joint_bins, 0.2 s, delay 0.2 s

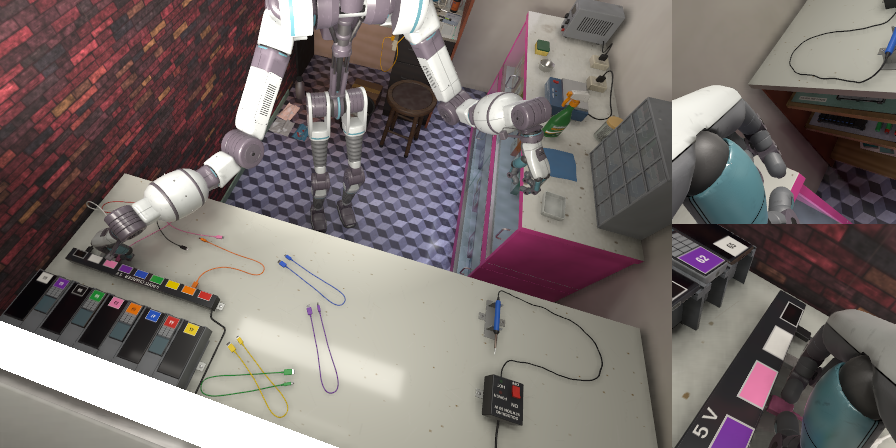R joints 43 24 49 60 -44 -80 67, 520 -901 16, 9 -4 -99, -49 -87 -1, 2, tips 24 42 133, 27 72 136, 9 56 79. L joints 24 31 10 113 21 -97 18, 620 482 203, 0 1 -100, -94 -34 -1, 2, tips 24 -42 133, 27 -75 135, 9 -54 93. Torso joints 568. Base. Camera 1141 -332 1102, -48 15 -86, 22 97 5

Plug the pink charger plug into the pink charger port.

128 128 128 128 128 128 128 0 128 128 128 128 128 128 128 128 128 128 128 128 128 128 128 128 5 128 128 128 128 128 128 128 128 128 128 128 128 128
